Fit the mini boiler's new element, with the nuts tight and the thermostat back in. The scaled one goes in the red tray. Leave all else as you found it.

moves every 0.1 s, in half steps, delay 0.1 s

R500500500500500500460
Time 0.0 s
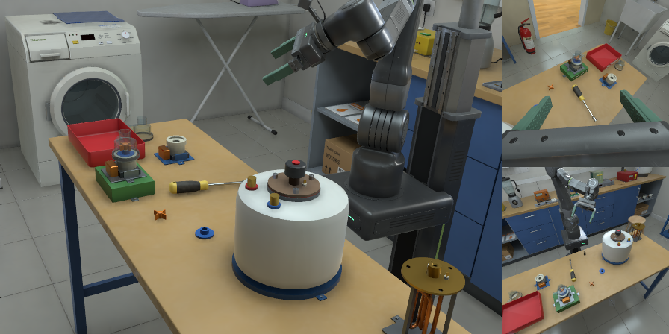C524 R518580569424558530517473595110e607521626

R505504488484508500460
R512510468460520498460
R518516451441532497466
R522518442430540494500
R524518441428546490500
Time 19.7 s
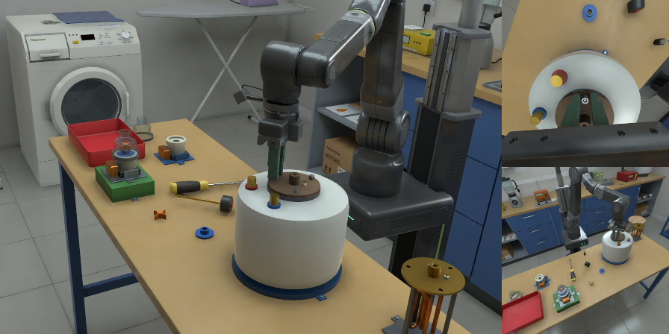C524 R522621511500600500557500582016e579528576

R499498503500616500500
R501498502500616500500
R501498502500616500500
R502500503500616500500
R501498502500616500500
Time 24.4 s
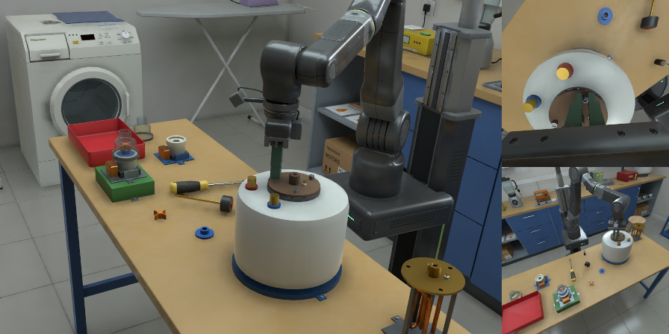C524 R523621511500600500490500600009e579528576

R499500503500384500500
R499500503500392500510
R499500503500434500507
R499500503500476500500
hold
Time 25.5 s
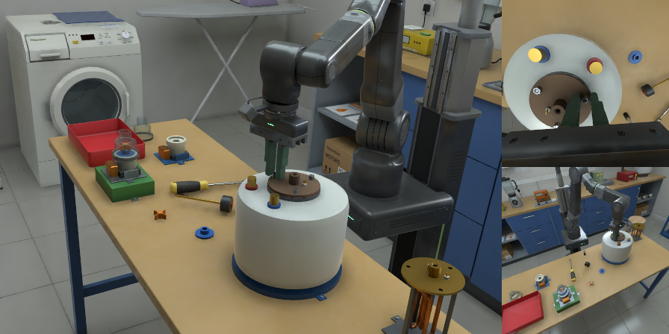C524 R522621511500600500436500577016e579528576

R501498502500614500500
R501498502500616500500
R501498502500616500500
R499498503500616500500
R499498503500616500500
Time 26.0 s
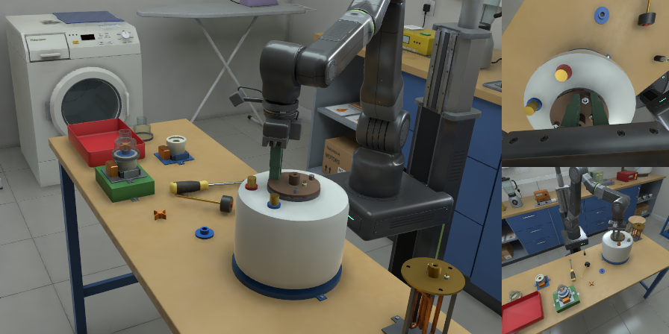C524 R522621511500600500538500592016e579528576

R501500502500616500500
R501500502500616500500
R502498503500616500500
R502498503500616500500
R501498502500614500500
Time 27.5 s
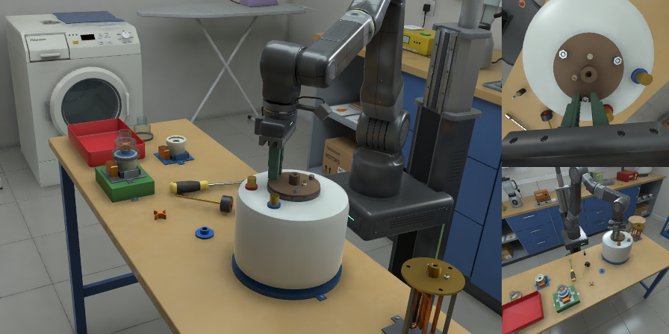C524 R522621511500600500450500413016e579528576

R501498502500616500500
R501498502500608500484
R501498502498566501500
R501498502498524501500
hold
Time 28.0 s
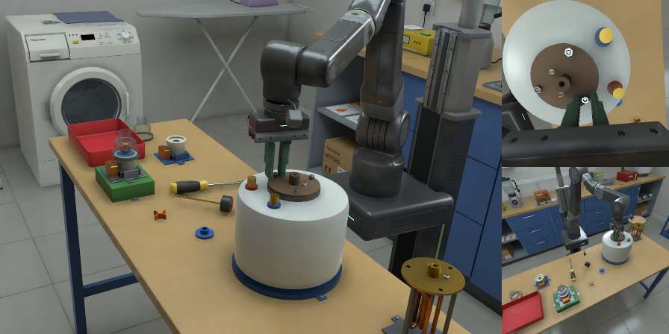C524 R522621511500600500405499470010e579528576

hold
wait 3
R499500503500452500500
R499500503500402500500
R499500503500386500500
R501500502500386500500
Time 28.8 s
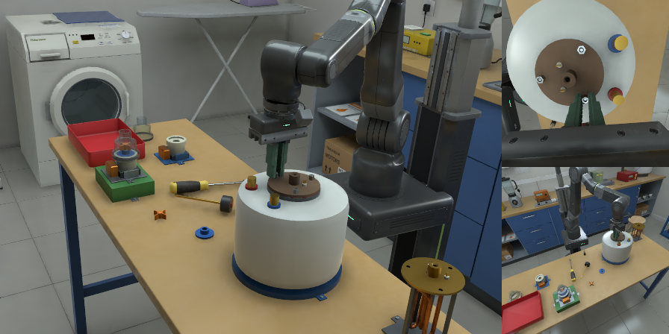C524 R522621511500600500428500430009e579528576

R501500502500384500500
R502500503500384500500
R502500503500384500500
R500500504500384500500
R500500504500384500500
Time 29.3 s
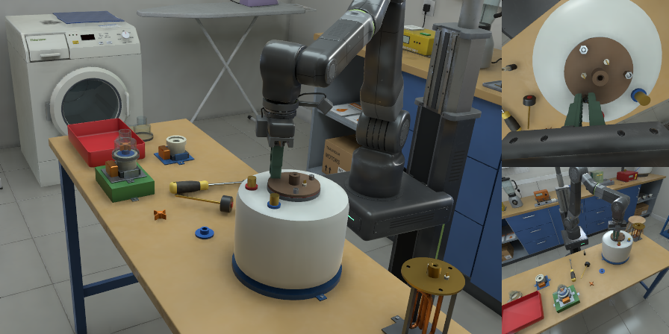C524 R522621511500600500529500404009e579528576

R500500504501384502500
R500500504501384502500
R500500504501384502500
R500500504500384500500
R500500504500384500500
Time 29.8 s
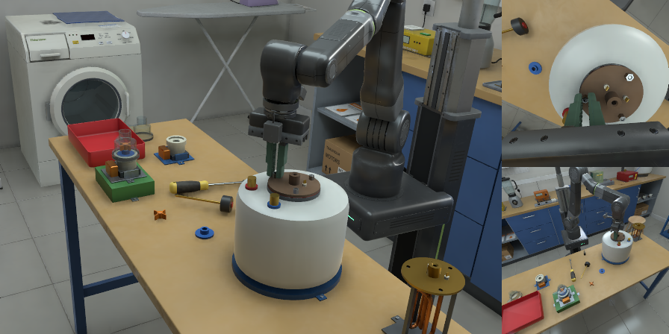C524 R522620511500600499598500481009e579528576

R500500504501384502500
R500500504501384502500
R500500504501386502500
R500500504501386502500
R500500504501384502500
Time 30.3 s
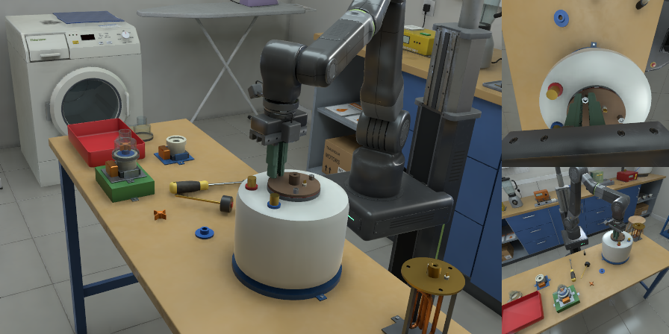C524 R522620511500600500562500578009e579528576

R500500504500384500500
R499500503500384500500
R499500503501384502500
R499500503501384502500
R499500503500392500510
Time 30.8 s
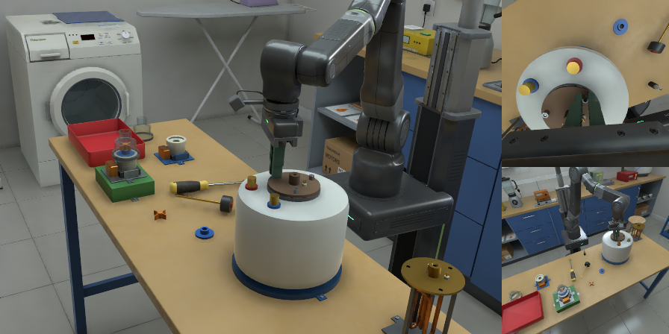C524 R522620511500600500459500591009e579528576

R499500503500432500507
hold
hold
R501500502500500500500
hold
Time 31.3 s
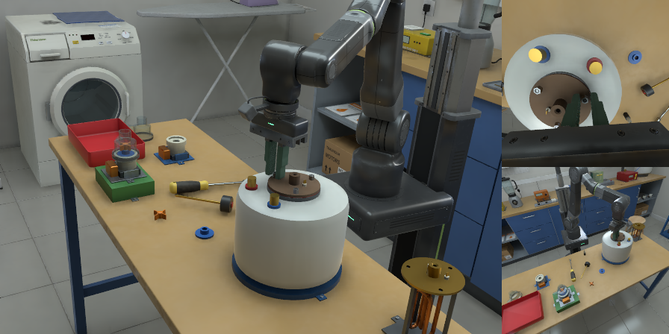C524 R522621511500600500426500567016e579528576

hold
hold
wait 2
R501498502500548500500
R501498502500598500500
R501498502498614501500
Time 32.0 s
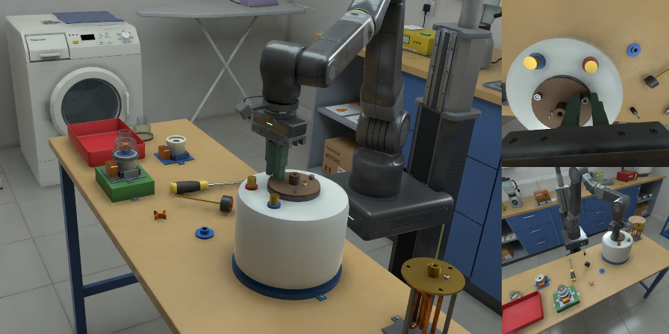C524 R522621511500600500454500589016e579528576

R500498504498616501500
R500498504500616500500
R501498502500616500500
R501498502500616500500
R501498502500616500500
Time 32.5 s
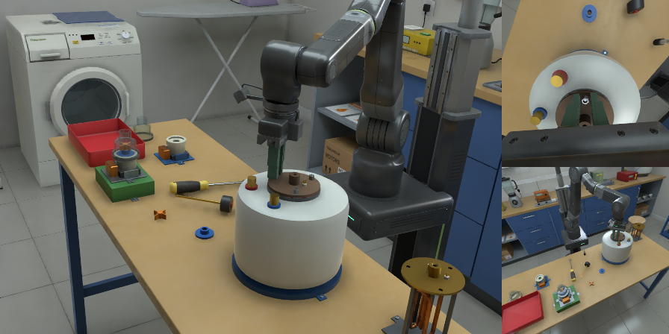C524 R522621511500600500558500582016e579528576

R501498502500616500500
R501500502500616500500
R501498502499614498500
R501498502499614498500
R499498503500616500500
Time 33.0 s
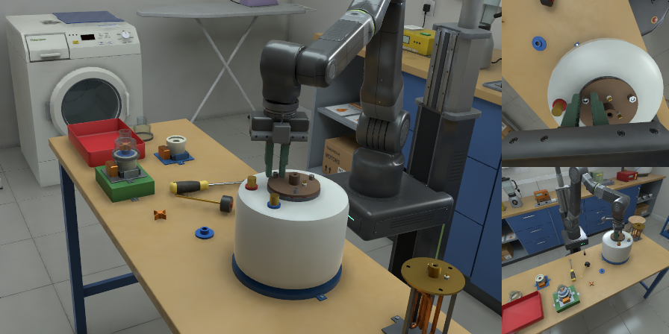C524 R522621511500600500599500487016e579528576

R501498502500616500500
R501498502500616500500
R502498503500616500500
R502500503500616500500
R501498502500616500500
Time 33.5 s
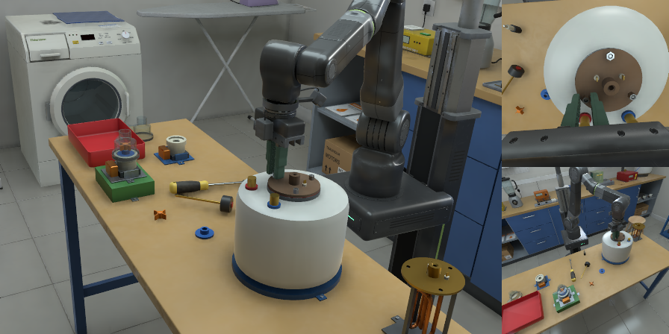C524 R522621511500600500534500406016e579528576

R501498502500616500500
R501498502498616501500
R499498503498616501500
R499498503500616500500
R501500502500616500500
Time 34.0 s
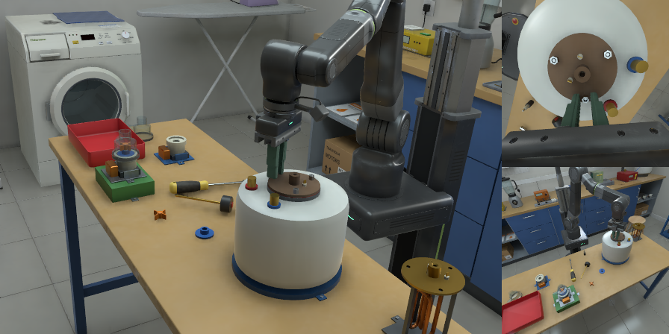C524 R522620511500600500432500427016e579528576

R501500502500608500484
R502498503500566500500
R501498502500524500500
R501498502
hold
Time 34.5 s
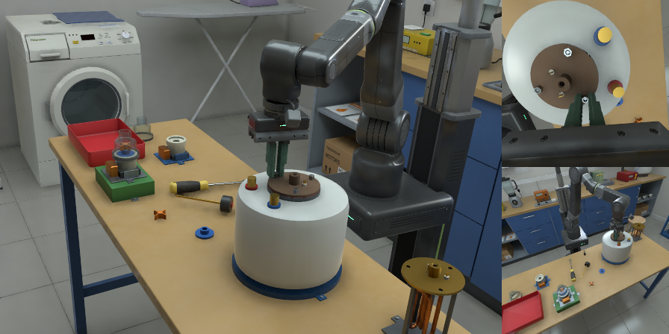C524 R522621511500600500405500470009e579528576

hold
R501498502500450500500
R501498502500402500500
R501498502500386500500
R501498502500386500500
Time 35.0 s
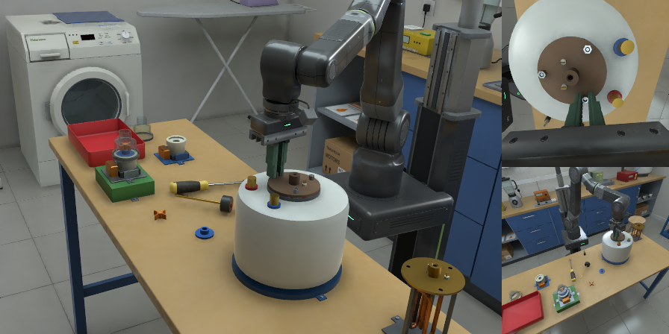C524 R522621511500600500436500423009e579528576

R501498502500384500500
R502498503500384500500
R502498503500384500500
R502498503500384500500
R502498503500384500500
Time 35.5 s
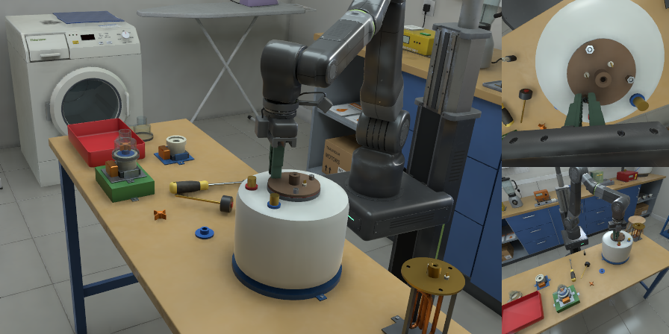C524 R522620511499600500539500408009e579528576

R502498503500384500500
R502498503502384499500
R500498504502384499500
R500498504500384500500
R500498504500386500500
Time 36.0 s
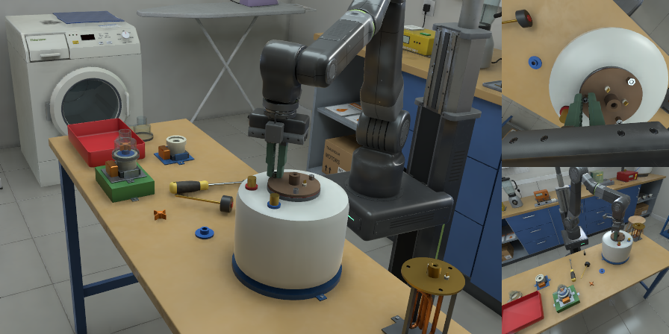C524 R522620511500600500600500492009e579528576

R500498504500386500500
R500500504500384500500
R500500504501384502500
R500500504501384502500
R498500505500384500500
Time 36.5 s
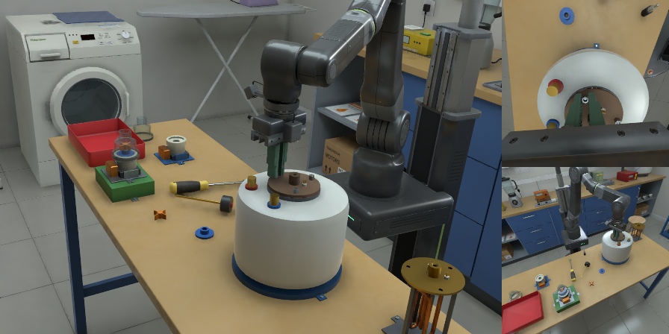C524 R523620511500600500553500585009e579528576

R498500505500384500500
R497500504500384500500
R497500504500384500500
R499500503500384500500
R499500503499392503510
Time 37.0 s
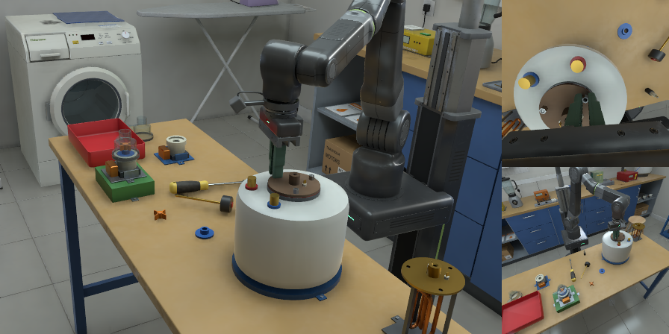C524 R523620511500600500449500586009e579528576

R499500503498434501507
R499500503500476500500
hold
hold
hold
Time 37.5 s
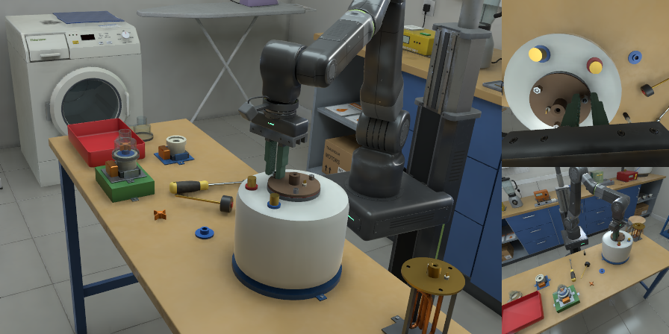C524 R522621511500600500426500567016e579528576

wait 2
R501498502500548500500
R501498502500594500500
R501498502500610500500
R499498503500610500500
R499498503500610500500
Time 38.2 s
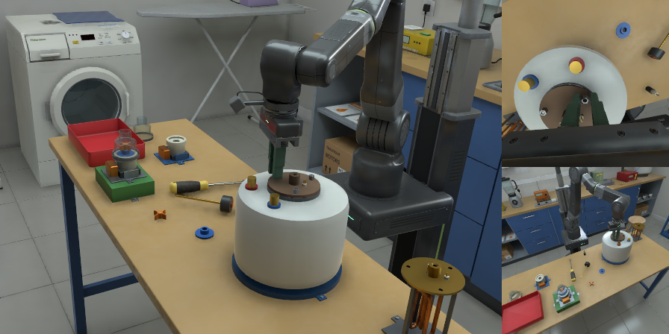C524 R522620511500600500493500600016e579528576

R501498502500612500500
R501498502500612500500
R501498502500610500500
R501498502500610500500
R501500502500612500500
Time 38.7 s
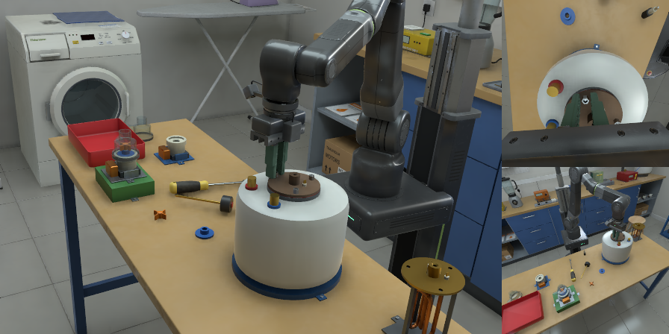C524 R522620511500600500583500556016e579528576

R501500502500612500500
R501498502500610500500
R502498503500610500500
R502498503500612500500
R501498502500612500500
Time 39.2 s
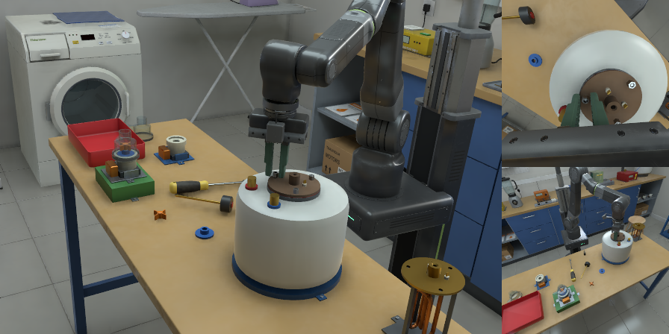C524 R522620511500600500590500456016e579528576

R499498503500610500500
R499498503500610500500
R501498502500612500500
R501498502500612500500
R501498502498604501484
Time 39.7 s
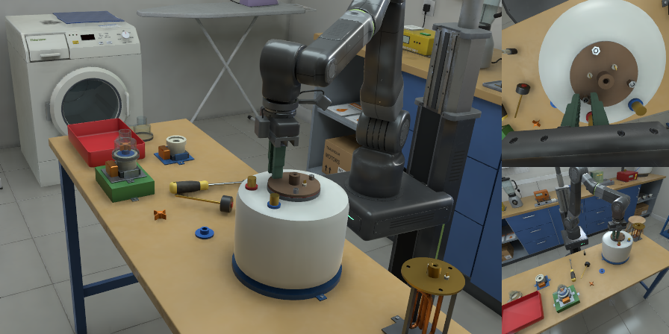C524 R522620511500600500507500400016e579528576

R501498502498564501500
R501498502500522500500
hold
hold
hold
R502500503500454500500
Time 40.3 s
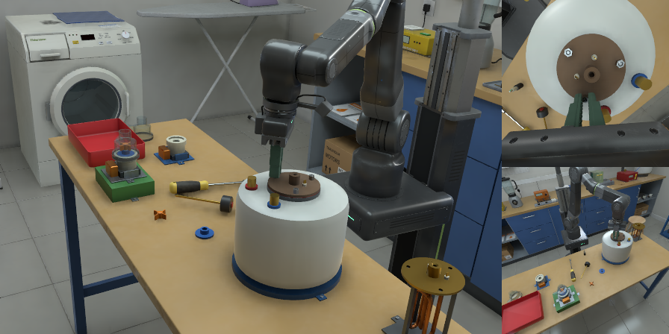C524 R522620511500600500479500402009e579528576

R502500503500408500500
R502500503500392500500
R502500503500390500500
R500500504500390500500
R500500504500390500500
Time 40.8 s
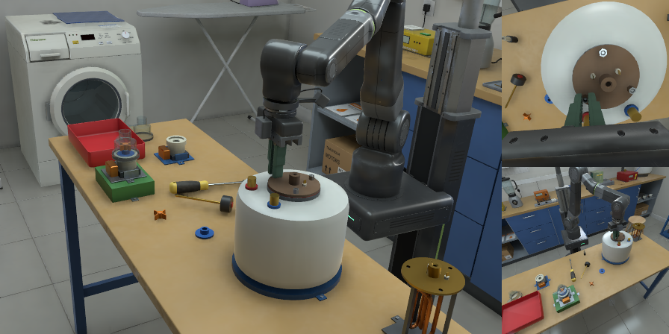C524 R522620511500600499560500420009e579528576

R500500504501390502500
R500500504501390502500
R500500504501392502500
R500500504501392502500
R500500504501390502500
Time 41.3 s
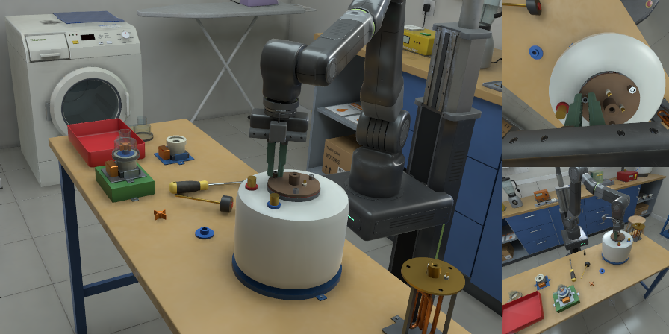C524 R522620511500600499600500510009e579528576

R500500504501390502500
R500500504500390500500
R500500504500390500500
R500500504501390502500
R500500504501390502500
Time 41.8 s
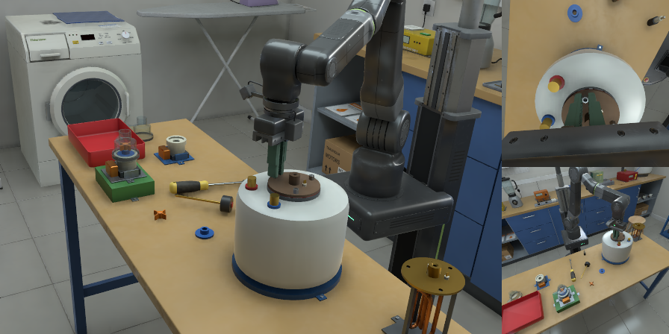C524 R522620511500600499542501591009e579528576

R499500503501390502500
R499500503500390500500
R499500503500390500500
R499500503501398502500
R499498503500436500500
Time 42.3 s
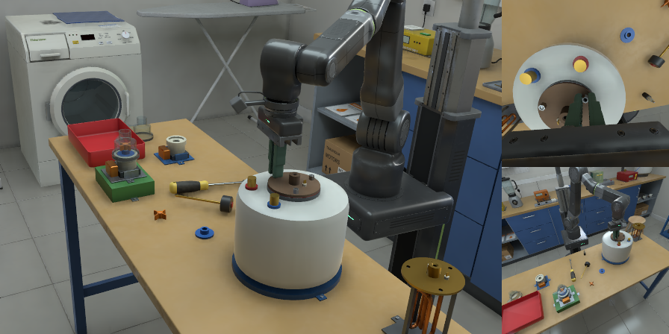C524 R522620511500600500444500583009e579528576

R499494503500478500500
hold
hold
hold
hold
R500490504500522500500
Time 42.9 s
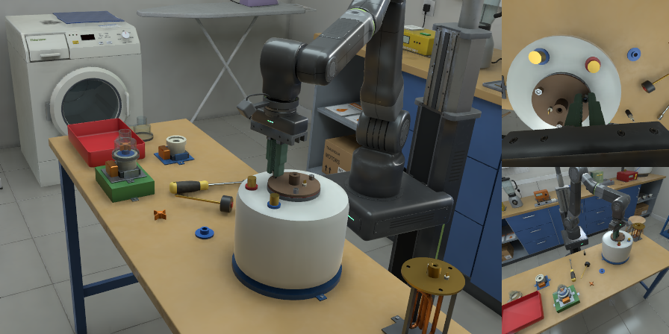C524 R522619511500600500430500571009e579528576

R499482507500548500500
R498486513500572500500
R495494519500588500500
R495498524500596500500
R494500526500598500500
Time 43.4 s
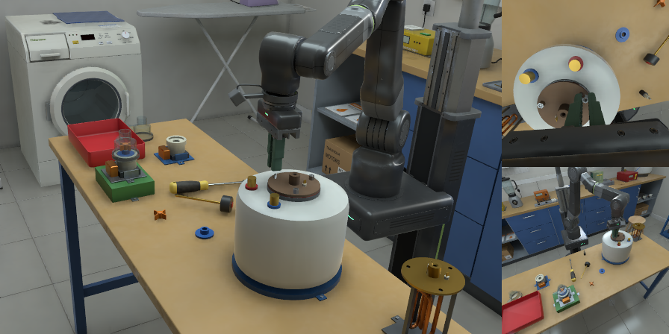C524 R521617514500600500481500598009e580527579

R494500526500598500500
R493502525500598500500
R495504524500596500500
R494508522500590500500
R495514516500572500500
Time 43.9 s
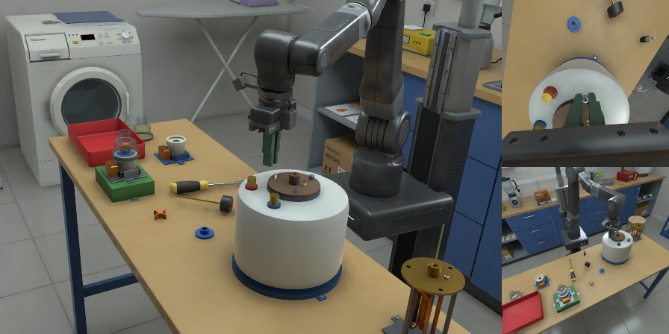C524 R520618520500600500567500575009e580526582

R499522510500552500500
R500526504500536500500
R501526502500526500510
R501516502500514500500
R501506502
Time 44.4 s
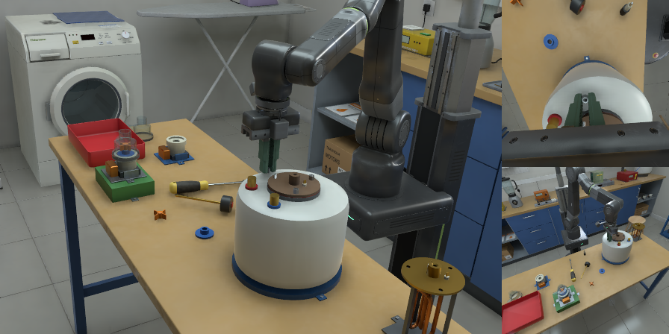C524 R519624522500600500591500542009e579526580

hold
hold
hold
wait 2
R502474499500508500500
R504452495500522500500
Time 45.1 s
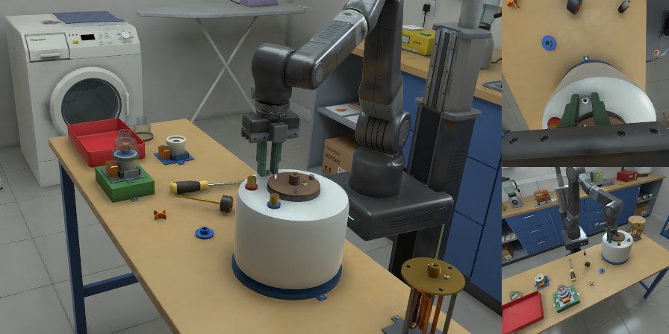C524 R519624522500600500591500541019e579526581

R508456489500548500500
R509472483500572500500
R510480481500584500500
R512482480500586500500
R513484479500586500500
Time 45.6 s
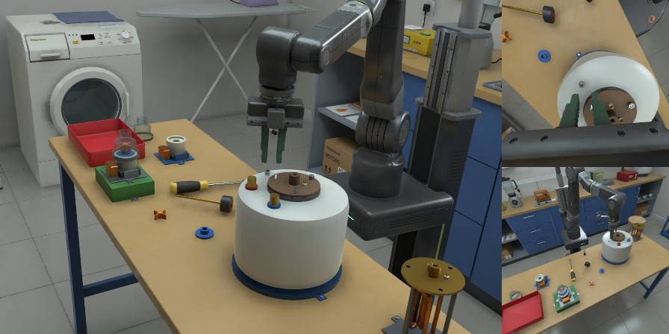C524 R521615518500600500599500485019e581526581

R512488480500588500500
R512492480500588500500
R512494480500588500500
R512494480498588501500
R512494480498588501500
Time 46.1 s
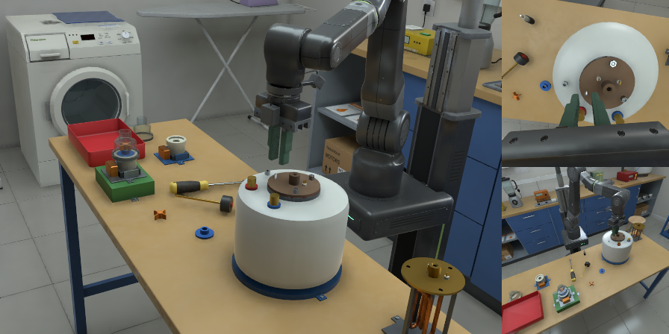C524 R524613511500600501556501417019e581526578

R512496480499588498500
R512498480499588498500
R512498480500588500500
R512498480500588500500
R512500480498588501500
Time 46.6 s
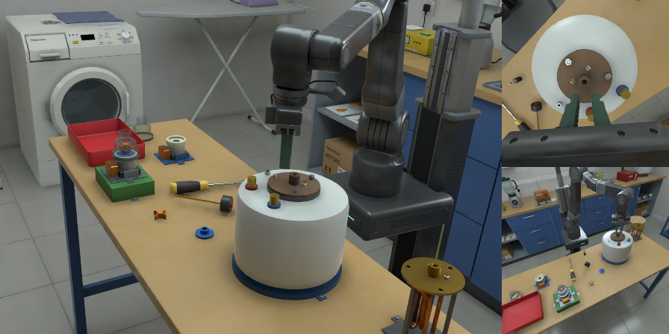C524 R527612505500600500476500403019e581528575

R512500480498588501500
R512498480500588500500
R512500480500588500500
R512504480500588500500
R513506481498584501500
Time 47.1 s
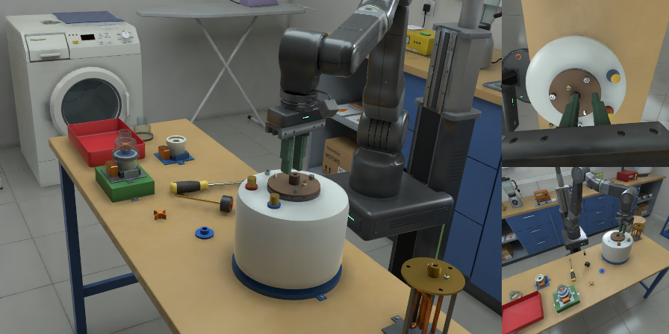C524 R530613499500600501412500452019e582529571

R510508485498570501500
R508508489500552500500
R503504494499528498500
hold
R500498504498502501500
